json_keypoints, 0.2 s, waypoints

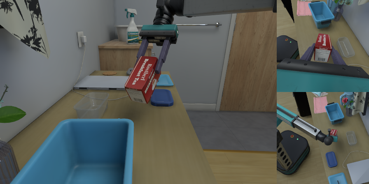R 164 -690 180, 63 24 -74, 35 -94 -1, 65. Camera 568 -282 312, -62 -70 -35, -75 66 0
{"arm": {"points": [89.0, -719.2, 268.9, 149.5, -650.7, 180.4, 179.3, -729.8, 179.9]}}

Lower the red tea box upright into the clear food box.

{"arm": {"points": [125.4, -737.4, 292.3, 170.3, -674.4, 192.5, 202.4, -746.0, 192.6]}}
